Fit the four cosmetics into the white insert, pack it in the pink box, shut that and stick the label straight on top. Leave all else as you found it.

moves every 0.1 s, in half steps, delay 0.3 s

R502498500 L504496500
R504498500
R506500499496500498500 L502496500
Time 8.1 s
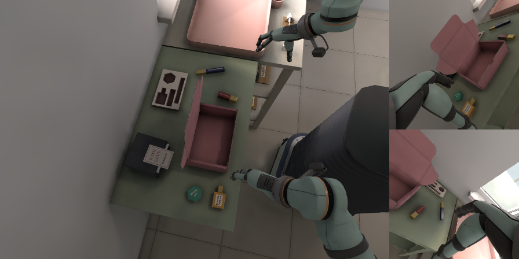C569 R562650370500600500409500542081t513490603i518589604m503590605e625588420 L541660273500600500591500458081t513510603i518411604m503411605e600629200

R510504495490502495500
R515508489485504491500e501504506
R520512484479504488500e503502506
R526512476471506485500e503508508
R531512471464508481500e507512515
R533508465458510478500e507514515
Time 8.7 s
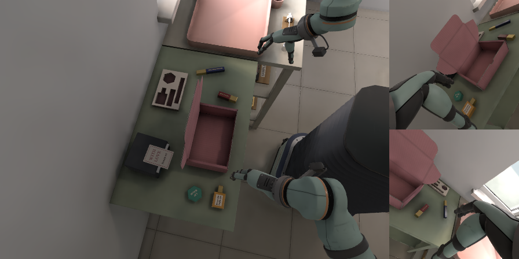C569 R564652368504600493410507543081t513490603i518589604m503590605e626589421 L541660273500600500591500458081t513510603i518411604m503411605e600629200

R534502459452514476500e509514517
R534496453444518473500e509512515
R531484449438524470500e510518519
R527470446433530468500e512520521
R519456447429536466500e514518521
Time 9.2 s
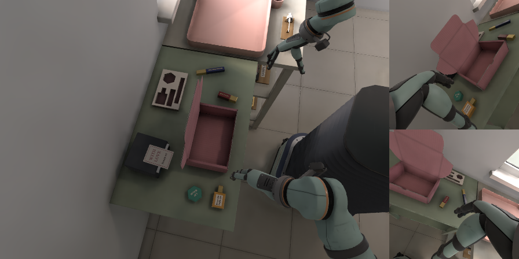C569 R573654357521586453420543542081t513490603i518589604m503590605e628592426 L541660273500600500591500458081t513510603i518411604m503411605e600629200

R506440454425542465500e516518522
R491428465421548463500e518522524
R474420482419554461500e518526524
R456416502418560457500e520524524
R442420525418566453500e522524524
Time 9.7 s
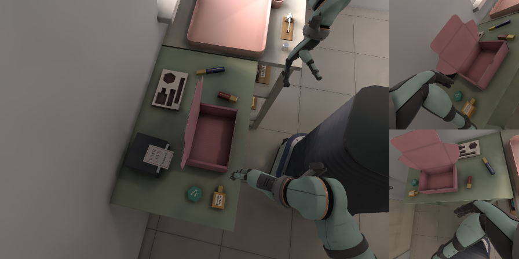C569 R577644342518539410448582524081t513490603i518589604m503590605e632595430 L541660273500600500591500458081t513510603i518411604m503411605e600629200

R431428552420572451500e524524524
R425444578422574447500e528526527
R423468600425576443500e524526522
R429492616427578439500e524522520
R442518627431578436500
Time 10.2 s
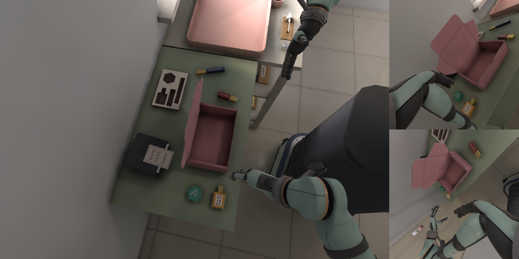C569 R559619347455465418489594467081t513490603i518589604m503590605e639601438 L541660273500600500591500458081t513510603i518411604m503411605e600629200

R460544631436576434500
R482562629438574432500e525520516
R503574621442570431500e527520516
R523584606446566431500e525514514
R540584588450562431500e523508512
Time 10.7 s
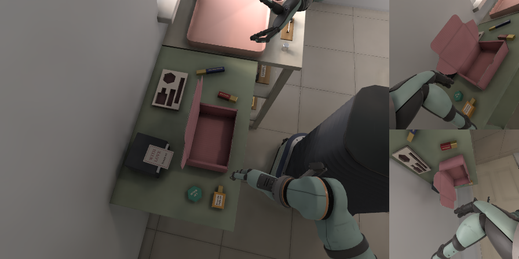C569 R542623379404476488495563422081t513490603i518589604m503590605e645604442 L541660273500600500591500458081t513510603i518411604m503411605e600629200

R556578569450556433500e521506510
R563560554447552437500
R565544540445552441500
R562524528443554447500
R556508521444554455500e520472502
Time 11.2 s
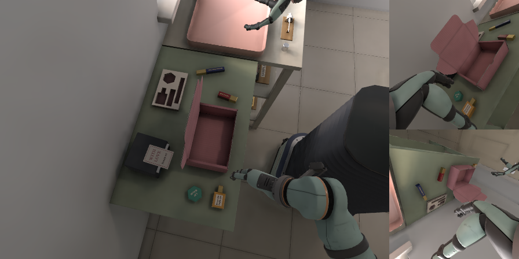C569 R551649409425552541468525409081t513490603i518589604m503590605e654607447 L541660273500600500591500458081t513510603i518411604m503411605e600629200

R549496514447552461500e516470499
R543490508453548466500e514476499
R536488505458542470500e514484501
R528486502464534475500e512488503
R522486500472528481500e508490499
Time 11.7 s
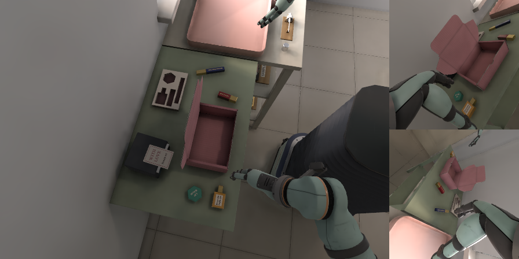C569 R568655415476594525432502427081t513490603i518589604m503590605e660600447 L541660273500600500591500458081t513510603i518411604m503411605e600628200

R516486499479520486500
R512490499487512491500
R508494501494506495500
hold
hold
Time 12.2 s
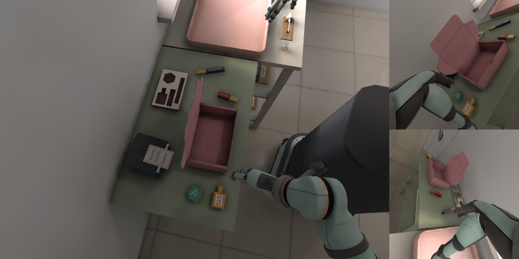C569 R574653415498600503415500447081t513490603i518589604m503590605e663597447 L541660273500600500591500458081t513510603i518411604m503411605e600628200

hold
hold
R504496498
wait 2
R502496500
hold
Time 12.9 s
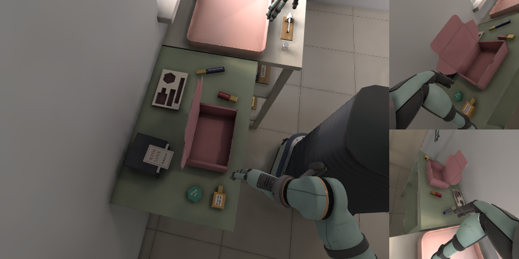C569 R575652415500600500414500449081t513490603i518589604m503590605e664597448 L541660273500600500591500458081t513510603i518411604m503411605e600628200

hold
B502502502
B511507509
R500498498 B523514520
B534522530
B542528537
B547531541
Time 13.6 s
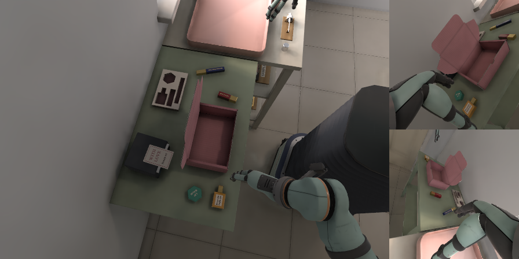C569 R573651413500600500414500448081t513490603i518589604m503590605e660597447 L540659272500600500591500459081t513510603i518411604m503411605e599628199

B548532542
B545530540
B538526535
B529520527
B519512517
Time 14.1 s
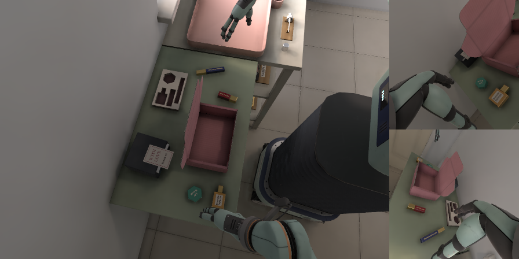C569 R527652390501600500423501436081t513490603i518589604m503590605e606597436 L517661245501600500596499474081t513510603i518411604m503411605e587628181

hold
hold
hold
hold
hold
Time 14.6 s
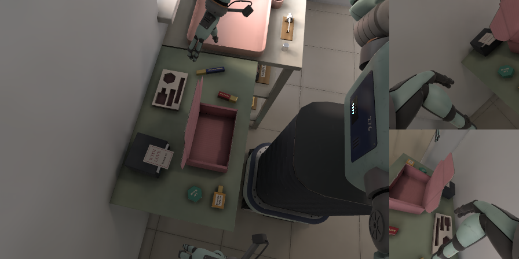C569 R509652376501600501428501431081t513490603i518589604m503590605e589597430 L509661231501600500598499480081t513510603i518411604m503411605e584628175

hold
hold
hold
hold
L504496502500502500500
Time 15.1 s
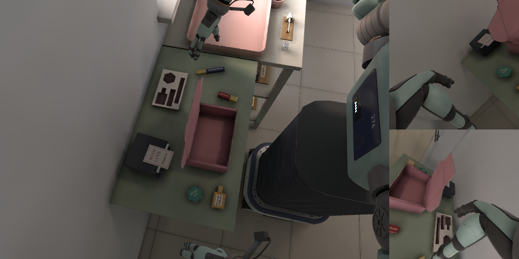C569 R510652377500600500428501431081t513490603i518589604m503590605e589597430 L509661232501600500598499480081t513510603i518411604m503411605e584628175

L499500510500508498500
L498500524500516496500
L499500538501526494500
L498498550501536492500
L497494558501542492500
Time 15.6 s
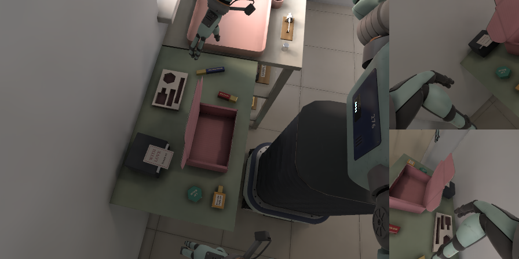C569 R510652377500600500428500431081t513490603i518589604m503590605e589597430 L509661234501600500597499476081t513510603i518411604m503411605e582628175

L497490560501546494500e446482521
L497486558501550494500e448468519
L497480554500550496500e450464522
L494474548502546500500e456460522
L491466537504542502500e466454519
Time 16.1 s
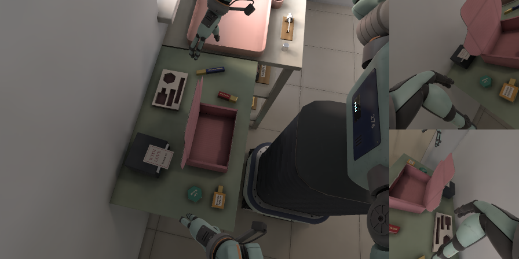C569 R510652377500600500428500431081t513490603i518589604m503590605e589597430 L508660248508600498581492442081t513510603i518411604m503411605e569622180

L491464529506538505500e474456516
L490462521505532507500e478460516
Re496498496 L489462515505524507500e487464513
L489464509505518507500e493468511
L492474503503514506500e493476509
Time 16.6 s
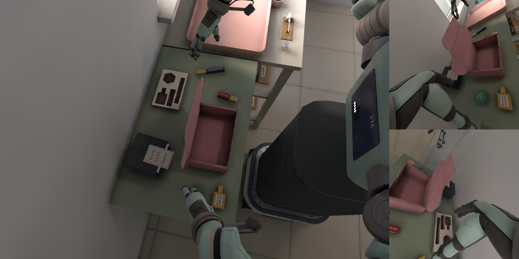C569 R510652377500600500428500431081t513490603i518589604m503590605e589597430 L506653259506600497552494415081t513510603i518411604m503411605e561610185

L494480501504508504500e498486504
L498486502e498496502
Le496502502
L502498500500500502500
hold
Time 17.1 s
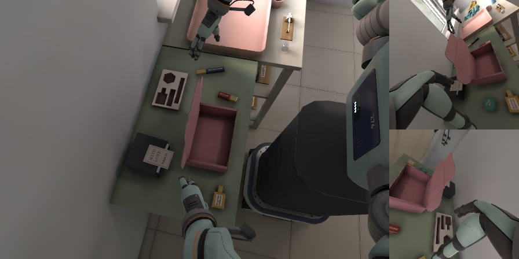C569 R510652378500600500428500431081t513490603i518589604m503590605e589597430 L503646261501600500540499409081t513510603i518411604m503411605e560604186

hold
hold
hold
L504494498
hold
L504496500
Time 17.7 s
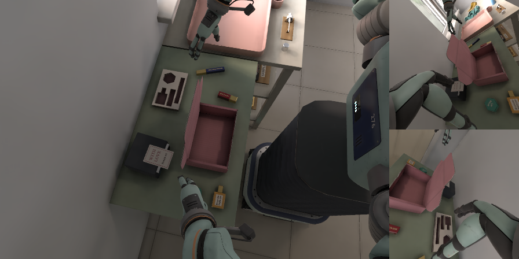C569 R510652378500600500428500431081t513490603i518589604m503590605e589597430 L502646261500600500540500408081t513510603i518411604m503411605e560604186

hold
hold
R505524509500482500500t500501500i500499500m500499500 L508482521502498500500
R510552519500462500500t500506501i500494501m500493500 L516466546504494502500
R513572529500448500500t500511501i500488501m500488500 L523458574508488503500
R517580536500440500500t500515501i500486501m500488500 L532460595510486505500
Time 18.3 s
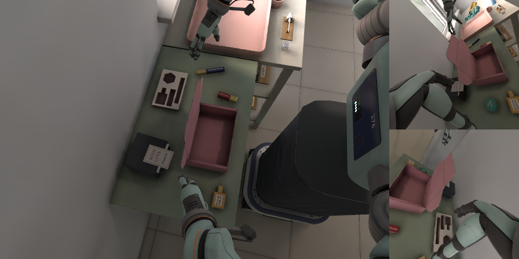C569 R510652378500600500428500431081t513490603i518589604m503590605e589597430 L503646261500600500540500409081t513510603i518411604m503411605e561603186

R517582536498434500500t500513500i500488500m500488500 L535480606509484507500
R517580534500434500500t500512500i500489500m500488500 L535502607512482505500
R517582534500434502500t500512500i500489500m500488500 L535524604512484505500
R515582531500436502500t500508500i500489500m500488500 L533544597511486507500
R512574521502454500500i500495500m500495500 L532560591509486507500
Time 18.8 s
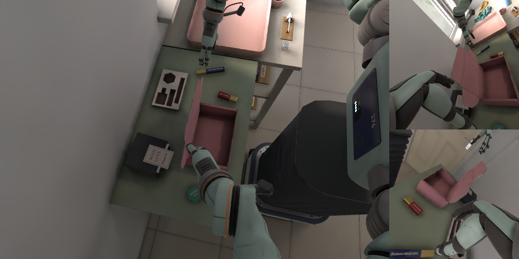C569 R513671385501600500469500405059t513504605i518574606m503577605e585612431 L509638282496600506550507414081t513510603i518411604m503411605e552604192

R509562511502476500500t500503500i500496500m500495500 L529570585510486505500
R506536505t500503500 L527580579510486505500
R502508500502498500500t500499500m500499500 L526588571507488507500
R502496498t500504499i500496499m500498499 L523594560505490507500e478590570
Rt500502500i500499500m500499500 L520598550504492504500e491590557
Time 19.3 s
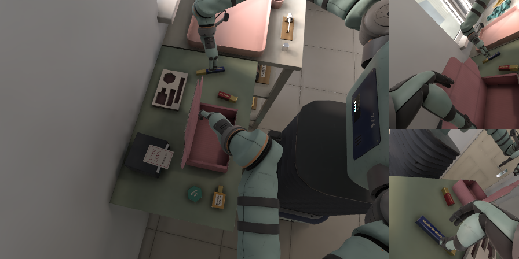C569 R517693392500600499516499401036t513514605i518562606m504563605e578627426 L516651308489598514561517423081t513510603i518411604m503410605e535615210

Rt500503500i500498500 L513590531502494502500e505580537
Rt500506499i500497499m500498500 L507572513e511562515
Rt500501500i500501500m500501500 L504540502e510534503
Rt500499500m500501500 Le504512500
Rm500501500
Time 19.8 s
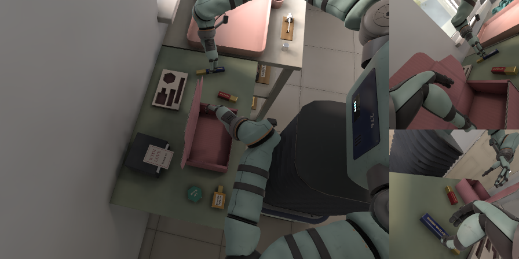C569 R517695392500600500517500401030t513518604i518559605m504560605e578628426 L521675324484597517566524429081t513510603i518411604m503410605e530637226

L502500496
hold
hold
hold
R500496496 L500498498
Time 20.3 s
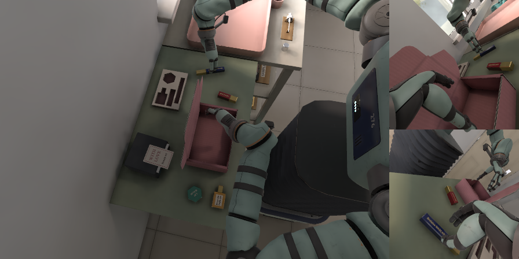C569 R517695392500600500517500401030t513518604i518560605m504561605e578628426 L522681325484597517567524429081t513510603i518411604m503410605e531642227

hold
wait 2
R500514498 L500520498
R500532498e493534489 L500542498
R500534498e497542488 L506544497
R500526500 L514534495502500500500
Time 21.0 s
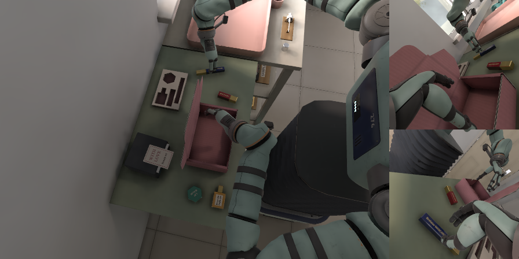C569 R516695392500600500517500401030t513518604i518560605m504561605e577629425 L521682325484597517567524429081t513510603i518411604m503410605e531643227

R502514498 L529516493
L543504490e506514497
R502496498 L553498489
L557498489
L555498489
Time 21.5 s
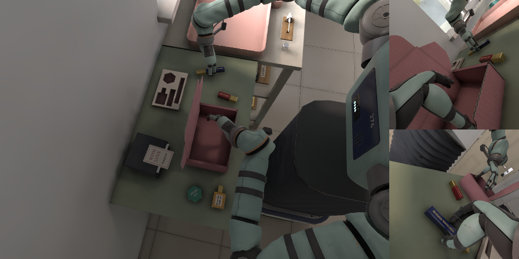C569 R516703392501600500517500401030t513518604i518560605m504561605e577635424 L525691324484597518567524430081t513510603i518411604m503410605e535650226

L547496488
L529496493
hold
hold
hold
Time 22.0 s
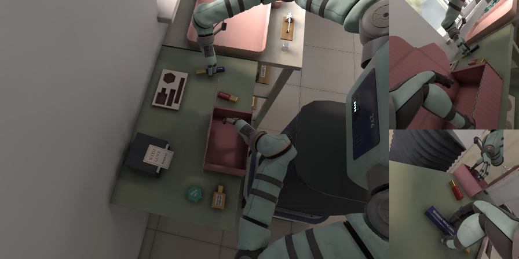C569 R516702392500600500517500401030t513518604i518560605m504561605e577635424 L539691321484597518567524430081t513510603i518411604m503410605e538656225

Rt500505500i500495500m500495500
hold
Ri500495500m500495500
Rt500504500i500495500m500495500
Rt500504500i500495500m500495500
Ri500495500m500495500
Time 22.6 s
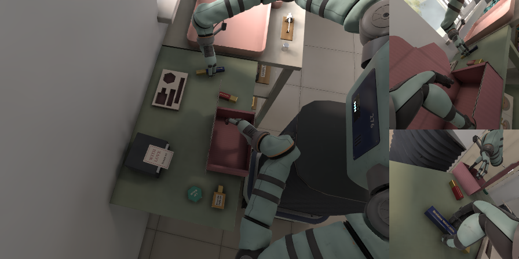C569 R516702392500600500517500401022t513522604i518556605m504557605e577635423 L539691321484597518567524429081t513510603i518411604m503410605e538656225

Rt500503500i500494500m500495500
Rt500499500i500498500m500495500
Rt500502499i500498499m500500499
Rt500507498i500496498m500500499
Rt501511497i500495498m500500499
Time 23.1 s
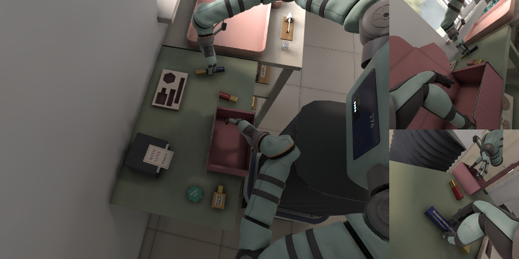C569 R516702392500600500517500401014t513525605i518551606m504551605e577635423 L539691321484597518567524429081t513510603i518411604m503410605e538656225

Rt501509498m500498499
hold
hold
R502470498500502500500 L504474498e490484503
R500446500500508500500 L504450498e481470508
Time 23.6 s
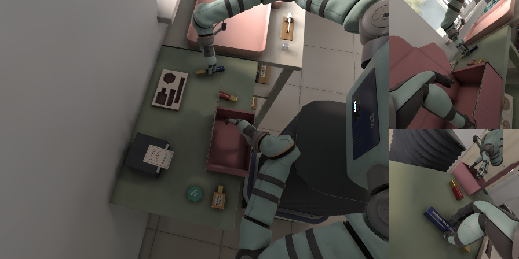C569 R516702392500600500517500401012t513526604i518550605m504551605e577635423 L539691321484597518567524429081t513510603i518411604m503410605e538656225

R494440501500532502500 L502428500
R488446503500556500500 L500412500498498498500
R484452503500566500500 L496394496499498492500e465426513
R482460502500568500500 L493380491499498488500e464400503
R484468503500568502500 L488376481499500486500
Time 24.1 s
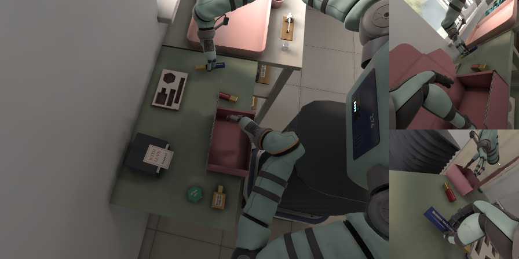C569 R515693392500600500500500400012t513526604i518550605m503551605e582628428 L539679321484597518567524430081t513510603i518411604m503410605e533648228

R484476503500568502500 L481380470499502484500
R484482503500568500500e511464507 L470388457499506484500
R484486503500568500500 L457398444497512484500
R486490501500562502500 L440422428497520486500e541474417
R486496499500554502500 L429450419497524490500
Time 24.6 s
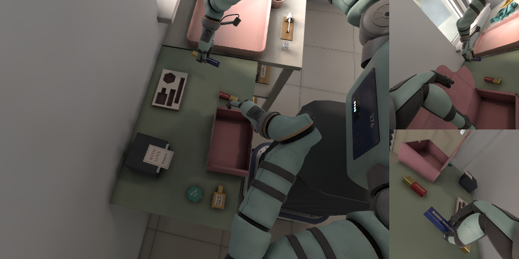C569 R510685393500600500445500416012t513526604i518550605m503551605e588621433 L536651317494598517569516430081t513510603i518411604m503410605e528625225

R486500501500550500500 L421490415497524494500
R488504503500548500500 L419524418494522497500
R490508503500548500500 L422552425492520503500
R490512503500550500500 L428570433491518505500
R488518503500556502500 L433582442491514507500
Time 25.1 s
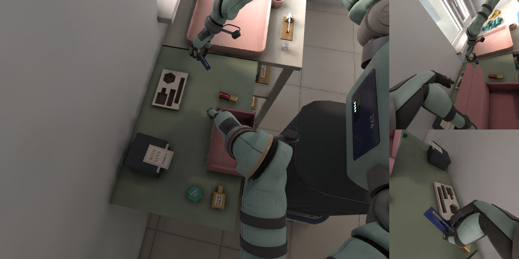C569 R506684394500600500409500458012t513526604i518550605m503551605e588612433 L519634298508599514557507418081t513510603i518411604m503410605e539618204

R486524503500558502500 L436590448491510509500e512558499
R488522503500550502500 L440594452489508509500e509560507
R492518501500538500500 L446594457489508509500
R496508500500520500500 L460576470491506509500
L476554482
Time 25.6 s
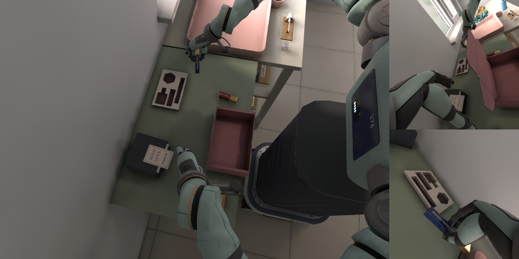C569 R502689395500600500400500506012t513526604i518550605m503551605e584616431 L499654280506600507544503410081t513510603i518411604m503410605e545630198

L485532489496500504500
L491520493498500504500
hold
R502498500
L502496500
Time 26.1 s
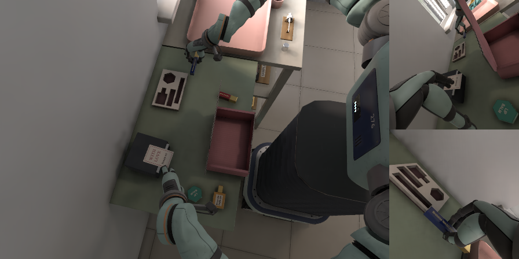C569 R500692395500600500403500524012t513526604i518550605m503551605e581618429 L488672272501600501540500408081t513510603i518411604m503410605e547640199

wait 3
R504498500 L502496502
hold
hold
L504496500
R502496500
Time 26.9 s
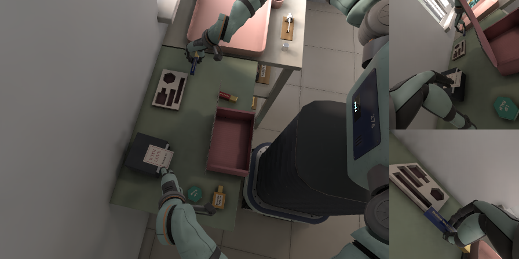C569 R501692396500600500403500524012t513526604i518550605m503551605e581619429 L487673272500600500540500408081t513510603i518411604m503410605e547641200

hold
B501504500
B505515500
B510529499
B514541499
B516548499
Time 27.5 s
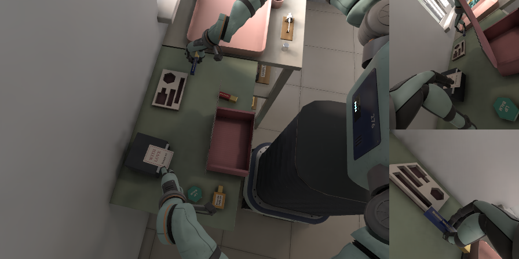C569 R500692395500600500403500523012t513526604i518550605m503551605e581619428 L488673272500600500540500408081t513510603i518411604m503410605e547641199

B516548499
B514542499
B510530500
B505514500
hold
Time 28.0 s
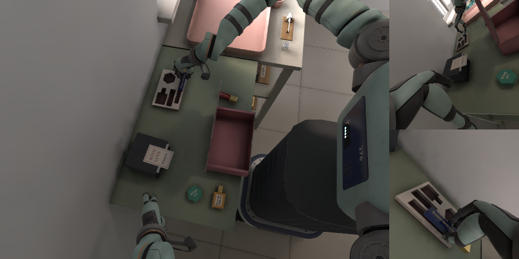C569 R489692375500600500403500524012t513526604i518550605m503551605e570619409 L475674251501600501540501408081t513510603i518411604m503410605e535641180

hold
hold
L499500494500500500500
hold
hold
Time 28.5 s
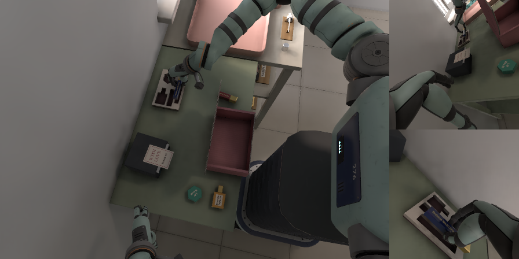C569 R486692370500600499403500524012t513526604i518550605m503551605e566619402 L472673246500600500539500408081t513510603i518411604m503410605e531641173

hold
L504496502
hold
hold
R502508498
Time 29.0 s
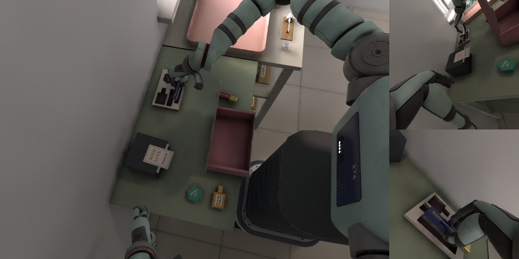C569 R485692369500600500403500524012t513526604i518550605m503551605e566619402 L471673245500600500540500408081t513510603i518411604m503410605e531641173

R502522496500498502500
R502526496t502508498i499495498
R502522498500500502500
R502516500
R502510500
